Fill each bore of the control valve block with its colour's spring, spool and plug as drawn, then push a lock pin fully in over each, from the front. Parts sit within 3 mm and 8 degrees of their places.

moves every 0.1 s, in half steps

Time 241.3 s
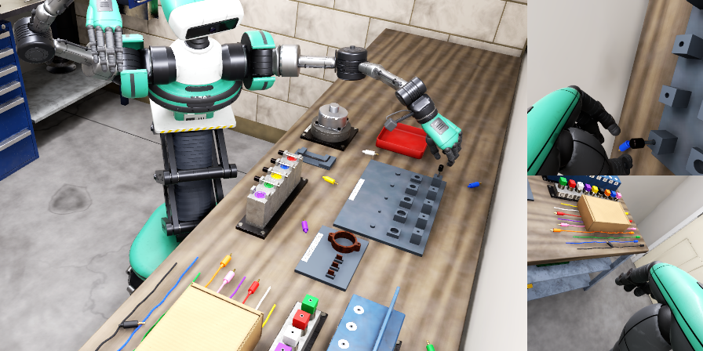C535 R421625544500600501525501403096t515488623i521606624m504606625r487607622l472604602e357635588 L639688552536590526442500581013t515473624i515433625m506457574r490460566l478461560e583659639

L499508502492490509500
L500504500
hold
hold
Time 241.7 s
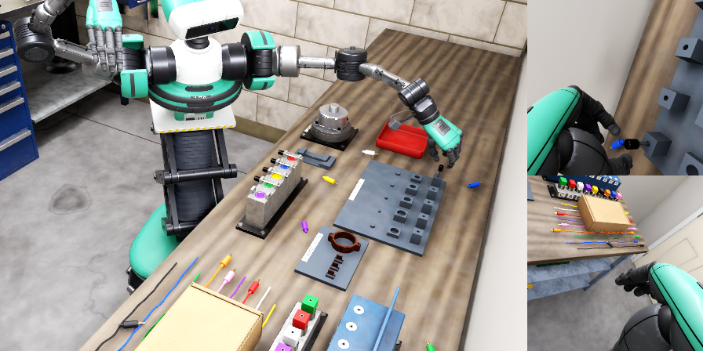C535 R421625544500600501525501403096t515488623i521606624m504606625r487607622l472604602e357635588 L639689552531592524438501579013t515473624i515433625m506457574r490460566l478461560e583659639

hold
L497510501t500495500i500504500
L497520501502498501500
L499520502i500505500
L500510500t500496500i501505500
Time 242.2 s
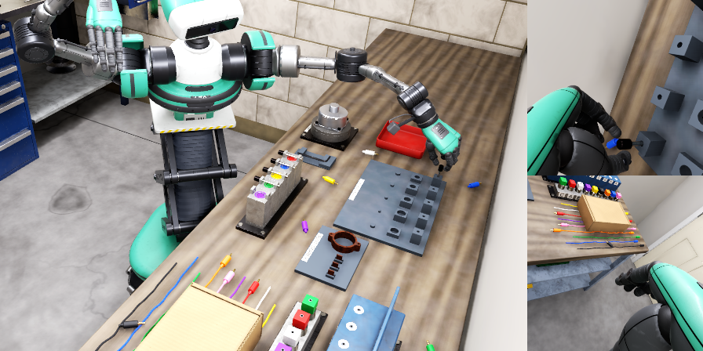C535 R421625544500600501525501403096t515488623i521606624m504606625r487607622l472604602e357635588 L638692552531592525438500578008t515469624i515436625m506457574r490460566l478461560e583660639

L500504500t500496500i501505500
Lt500496500i501505500
Lt500496500i500505500
Lt500497499i500503499
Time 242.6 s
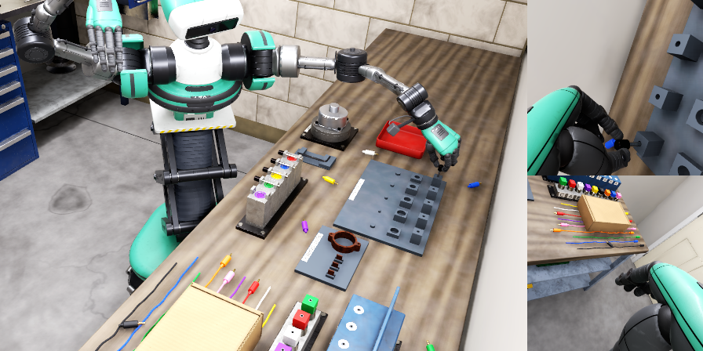C535 R421625544500600501525501403096t515488623i521606624m504606625r487607622l472604602e357635588 L638693552531592525437500578002t515466625i516441626m506457574r490460566l478461560e583660639

Lt501493497i501507497m500500498r500500498l501500498
Lt501489496i502511496m500500497r500500497
L500494500i502510496m500500497r500500497l501500497
L500474500t501489497m500500497r500500497
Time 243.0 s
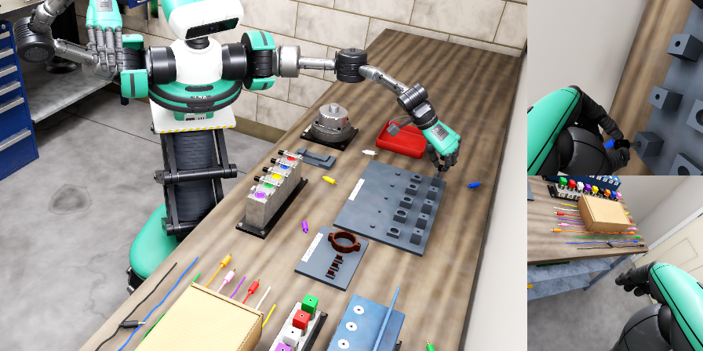C535 R421625544500600501525501403096t515488623i521606624m504606625r487607622l472604602e357635588 L638693551531592525437500578001t515465624i516442625m506456572r490460563l479461557e583660639

L497452501501502498500m500500497r500500497l501500498e496480495
L491438499m500500497r500500497l500500498e494474494
L479436496502504494500
L444456488507512485500i501510497m500500497r500499497l500500498
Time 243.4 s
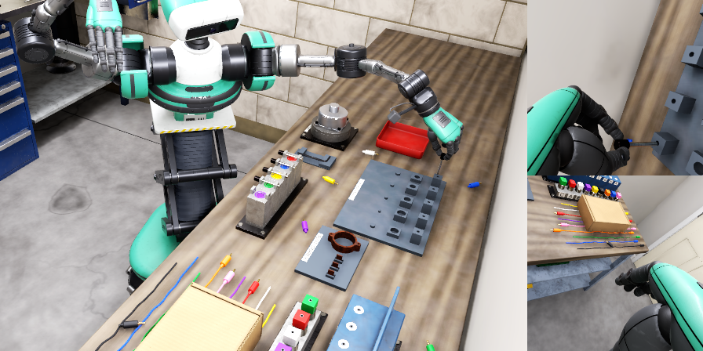C535 R421625544500600501525501403096t515488623i521606624m504606625r487607622l472604602e358635588 L636682551533591525439500579001t515465624i516442625m506456568r490460560l479461555e582656638

L408478480512522477500
L392494477514524474500m500500497r500499498l500499498
L389498477515524472500e497494498
L387498476517526473500m500500497r500499498l500499498e495490490
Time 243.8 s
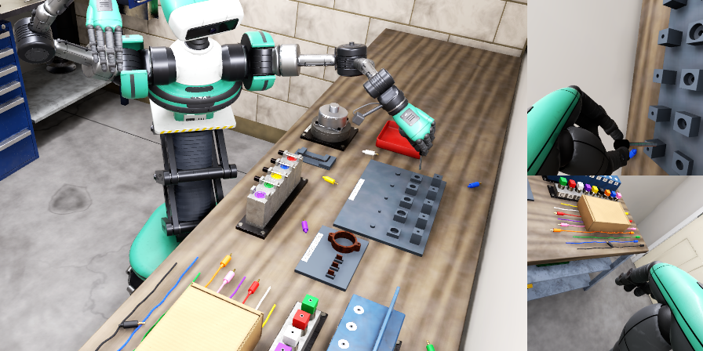C535 R421625544500600501525501403096t515488623i521606624m504606625r487607622l472604602e358635588 L617678547554580526453503588001t515465624i516442625m506456565r490459558l478460552e582655639

L386498478516526475500e492488483
L388498479516526475500e488486474
L389498477514524474500m500499499r499498499l500499499e484482469
L391498478515524472500
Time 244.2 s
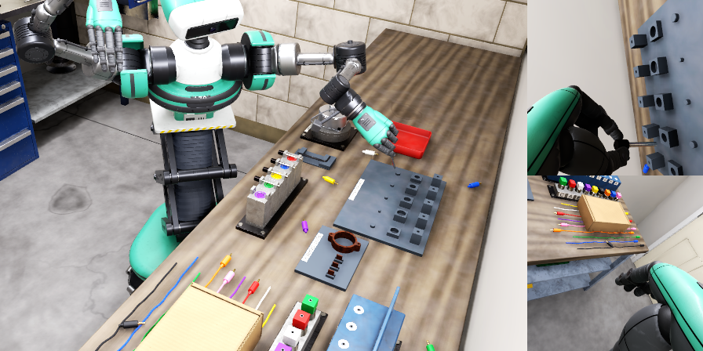C535 R421625544500600501525501403096t515488623i521606624m504606625r487607622l472604602e357635588 L597677543571567523468501595001t515465624i516442625m506456563r490458556l478459551e580652634

L391498478515524472500
L391496478514526474500
L390498480516526475500e467478451
L391498481516524475500
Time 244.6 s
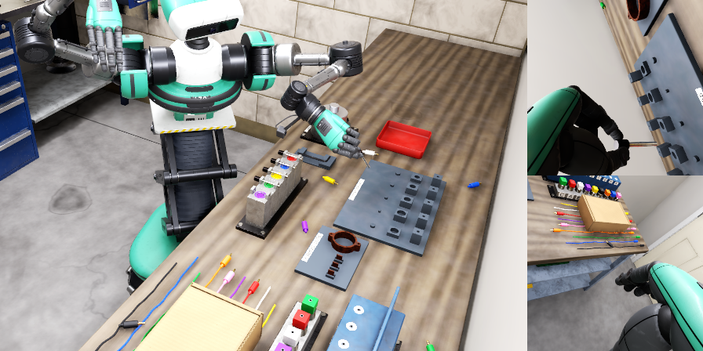C535 R421625544500600501525501403096t515488623i521606624m504606625r487607622l472604602e358635588 L571676537587547513488494599001t515465624i516442625m506455563r490457556l478458550e574649625

L392496479515524472500
L392498479515526472500
L391498481514526474500e448478448
L394498480514524474500e440476448
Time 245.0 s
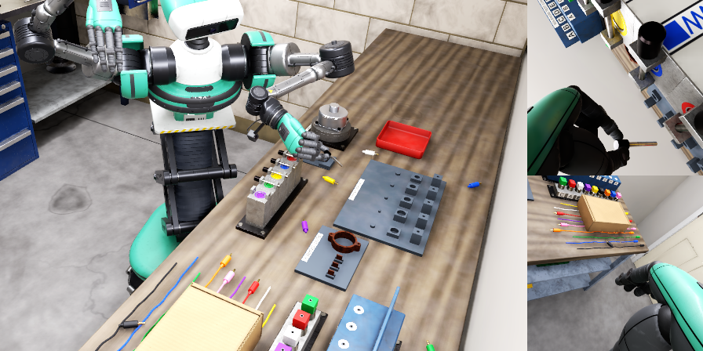C535 R421625544500600501525501403096t515488623i521606624m504606625r487607622l472604602e358635588 L549675533596527501504484599001t515465624i516442625m506455563r490457556l478458550e564645613

L394498480514524474500e437478451
L399500481514526474500
L403500481514526474500
L410502486515526472500
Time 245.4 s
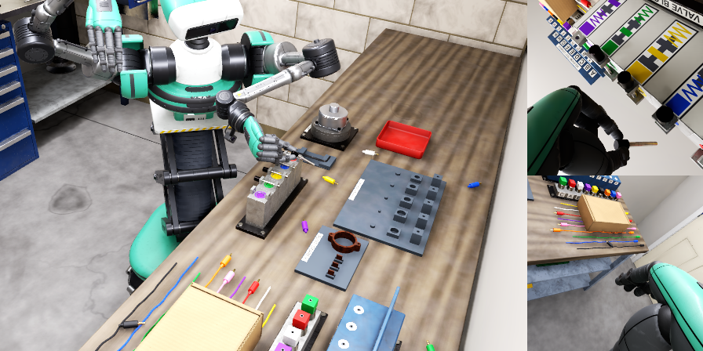C535 R421625544500600501525501403096t515488623i521606624m504606625r487607622l472604602e357635588 L527674528599508485517472594001t515465624i516442625m506455563r490457556l478458550e551642603

L414506486515526472500
L417508485513524475500e443492474
L413510485512522477500e436492474
L404518484511520479500
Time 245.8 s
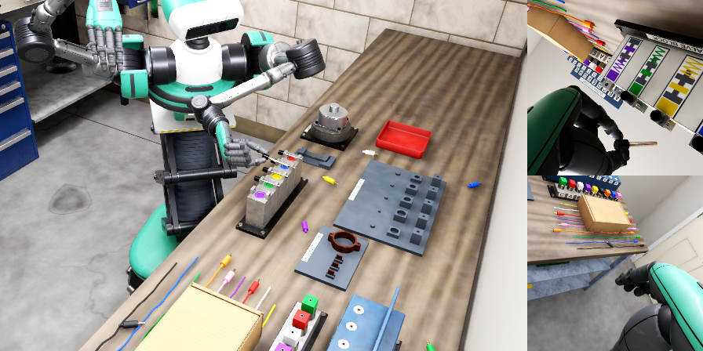C535 R421625544500600501525501403096t515488623i521606624m504606625r487607622l472604602e358635588 L509675524594492468526458587001t515465624i516442625m506455563r490457556l478458550e539640597

L397528480511520479500
L397540480512522477500
L407548482513524475500
L443544485513526475500e470532484
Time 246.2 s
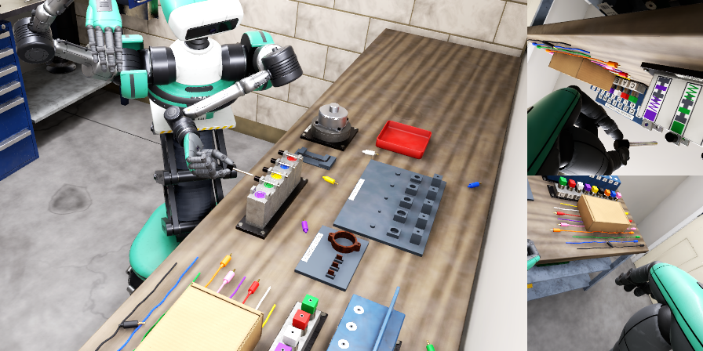C535 R421625544500600501525501403096t515488623i521606624m504606625r487607622l472604602e358635588 L487683520586480453530446579001t515465624i516442625m506455563r490457556l478458550e523645591

L484534488514526474500e508518495
L516524489513524475500e533502504
L527514491512522477500e540496508
L523514493511516483500e543508506
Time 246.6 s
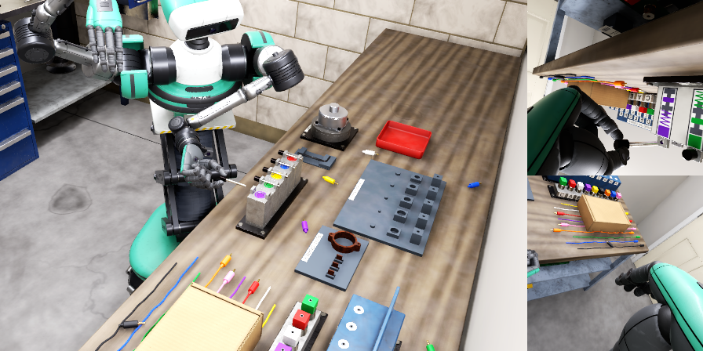C535 R421626544500600501525501403096t515488623i521606624m504606625r487607622l472604602e358636588 L487689517572470437531433567001t515465624i516442625m506455563r490457556l478458550e527647591

L516502493506510490500e530508505
L507504497503506495500
hold
hold
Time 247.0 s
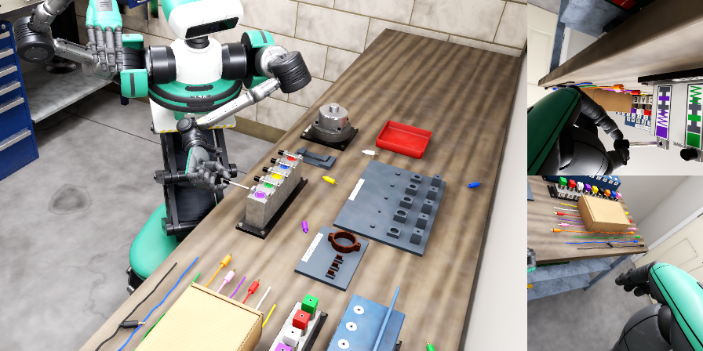C535 R421625544500600501525501403096t515488623i521606624m504606625r487607622l472604602e357635588 L489689515567469433531430564001t515465624i516442625m506455563r490457556l478458550e531648592

hold
L502500504
L506500506
L508498503
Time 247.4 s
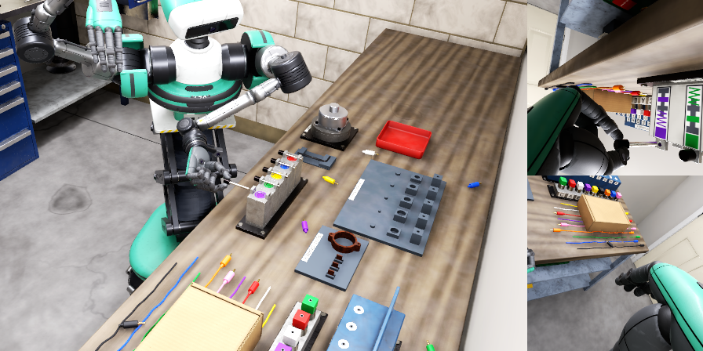C535 R421625544500600501525501403096t515488623i521606624m504606625r487607622l472604602e357635588 L489689516567469433531430564001t515465624i516442625m506455563r490457556l478458550e531648592

L509498496
L511500493
L513500494e516512501
hold
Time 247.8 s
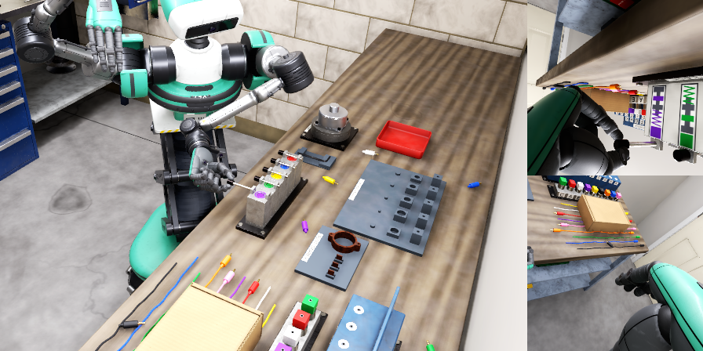C535 R421625544500600501525501403096t515488623i521606624m504606625r487607622l472604602e357635588 L491689515567469433531430564001t515465624i516442625m506455563r490457556l478458550e533649592

L504500500
L500496500
hold
hold
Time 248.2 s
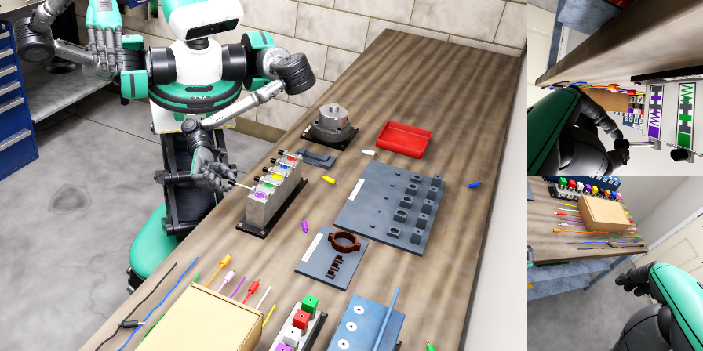C535 R421625544500600500525500403096t515488623i521606624m504606625r487607622l472604602e358635588 L492689515567469433531430564001t515465624i516442625m506455563r490457556l478458550e534650592

hold
L510498492502498501500
L519498486501496503500
L528498482501496503500
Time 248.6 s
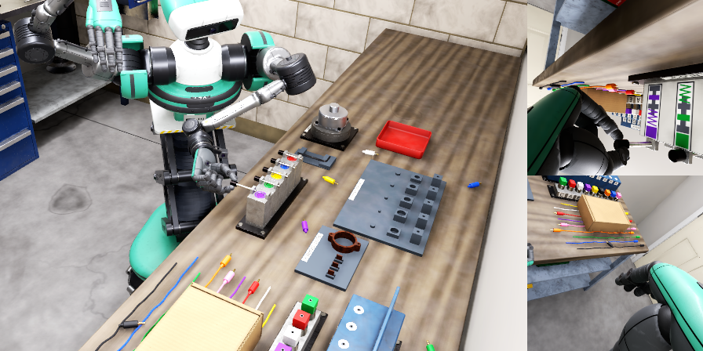C535 R421625544500600501525501403096t515488623i521606624m504606625r487607622l472604602e358635588 L493689514568469433531430564001t515465624i516442625m506455563r490457556l478458550e535650592

L531498484
L533498485
L530500486e526510507
L525500487e523516505
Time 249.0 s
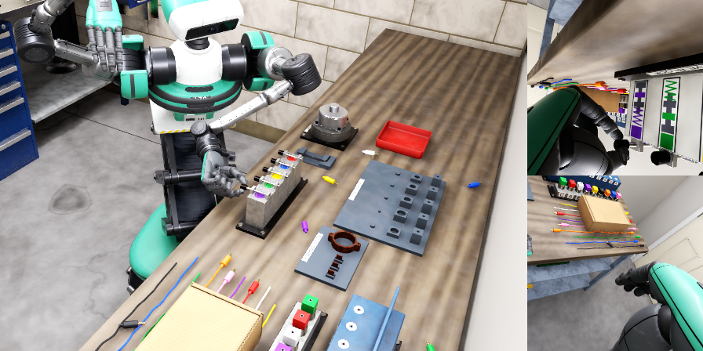C535 R421625544500600501525501403096t515488623i521606624m504606625r487607622l472604602e358635588 L499689510569470434531430564001t515465624i516442625m506455563r490457556l478458550e539651593

L517500492e517514503
Le511510502
L503500499
hold
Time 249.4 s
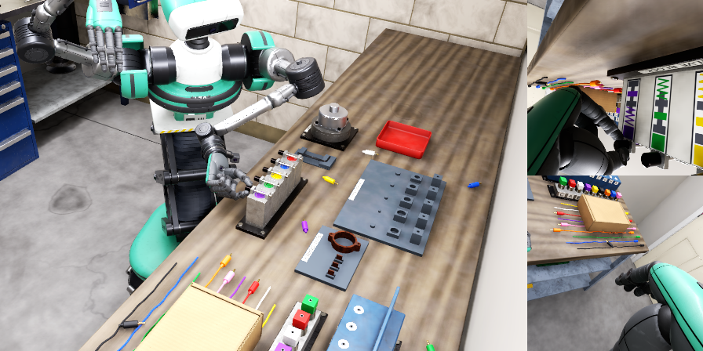C535 R421625544500600501525501403096t515488623i521606624m504606625r487607622l472604602e357635588 L502689509569470434531430564001t515465624i516442625m506455563r490457556l478458550e542653594

hold
Lt501495498i501505498
L503500499t500501500i500501500
Li500499500
Lt500501500i500498500
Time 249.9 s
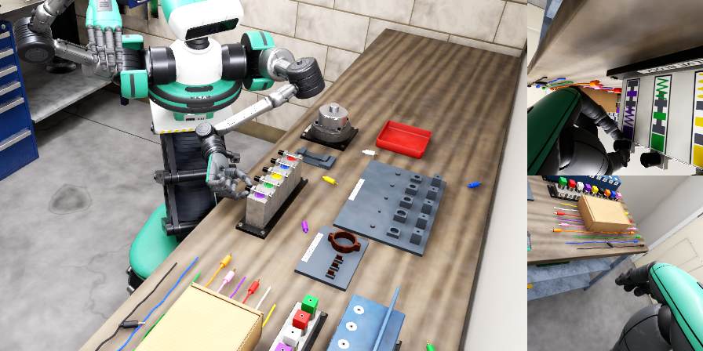C535 R421625544500600501525501403096t515488623i521606624m504606625r487607622l472604602e358635588 L503689509569470434531430564003t515466624i516442625m506455563r490457556l478458550e542653594

Lt500502500i500498500
Lt500503500i499497500
Lt500506500i499492500m500501504r500502504l500501503
Li499491500
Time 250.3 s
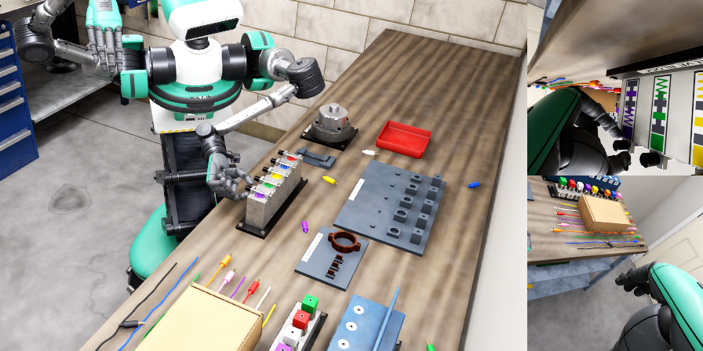C535 R421625544500600501525501403096t515488623i521606624m504606625r487607622l472604602e358635588 L503689509569470434531430564010t515471624i515436625m506456565r490458558l478459552e542653594

Li499494500m500501508r500502507l501502506
L497498501t501502500i500497500r500500504l501501503
L486496508t500507500i500494500r500500504
L469492516t500512500i500490500m500500502l500500502
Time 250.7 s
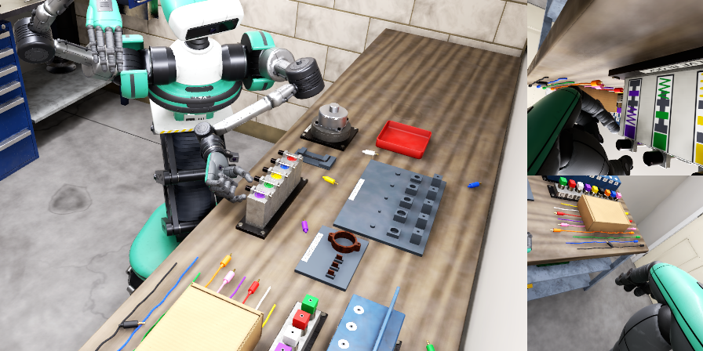C535 R421625544500600501525501403096t515488623i521606624m504606625r487607622l472604602e358635588 L501688510569470434531430564019t515477624i515428625m507457571r490459563l478460556e541653594

L455474523t500511500i500491500m500500502r500500502
L449452525m500500503r500500502
L458440521l501500502
L474444515r500501501
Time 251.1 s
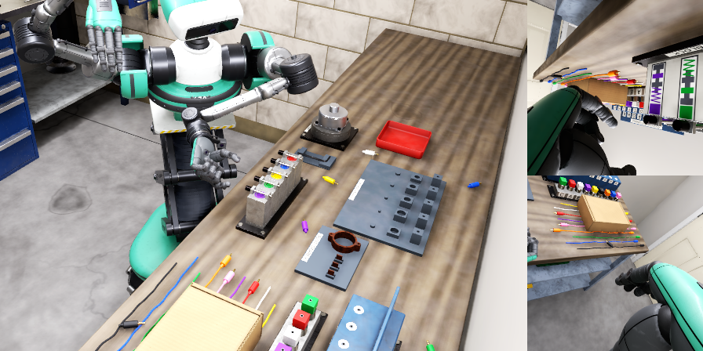C535 R421625544500600501525501403096t515488623i521606624m504606625r487607622l472604602e358635588 L492679514569470434531430564032t515486624i515421625m507457574r490459566l478461559e537650593

L487456509
L492472505e493484503
L496488502e494490501
Le497496501
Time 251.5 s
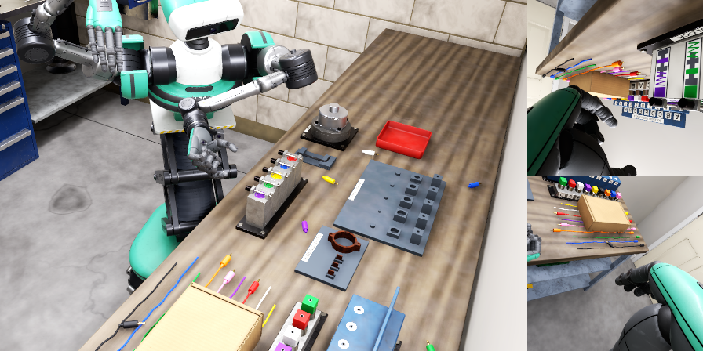C535 R421625544500600501525501403096t515488623i521606624m504606625r487607622l472604602e358635588 L490674515569470434531430564032t515486624i515421625m507457574r490460566l479461559e536646594

L500500500
hold
hold
hold
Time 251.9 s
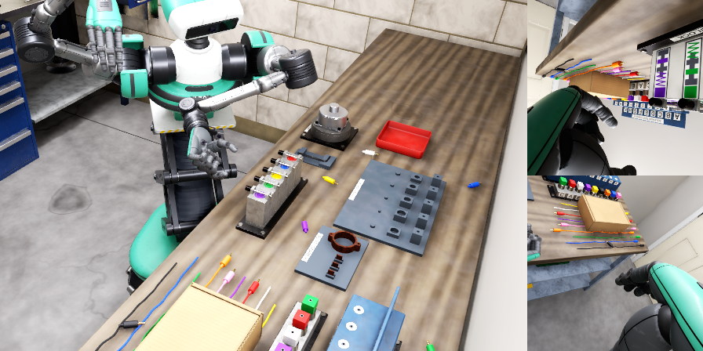C535 R421625544500600501525501403096t515488623i521606624m504606625r487607622l472604602e357635588 L490674515569470434531430564032t515486624i515421625m507457574r490460566l479461559e536646594

hold
hold
hold
hold
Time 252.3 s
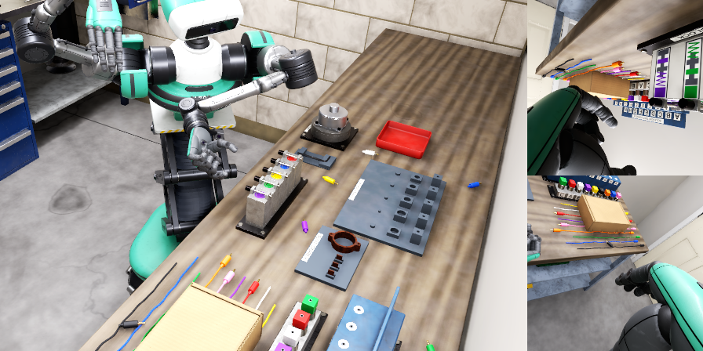C535 R421625544500600501525501403096t515488623i521606624m504606625r487607622l472604602e357635588 L490674515569470434531430564032t515486624i515421625m507457574r490460566l479461559e536646594

hold
hold
hold
hold
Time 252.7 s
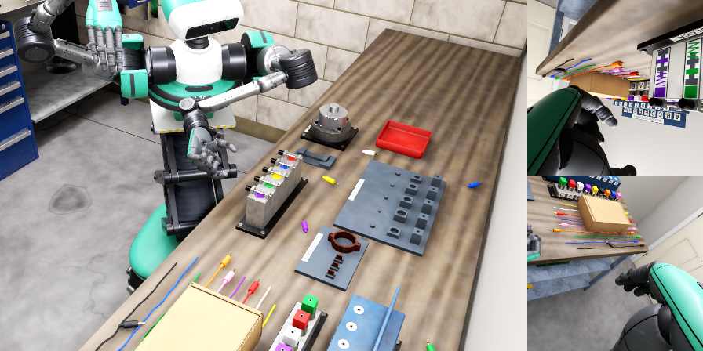C535 R421625544500600501525501403096t515488623i521606624m504606625r487607622l472604602e357635588 L490674515569470434531430564032t515486624i515421625m507457574r490460566l479461559e536646594

done
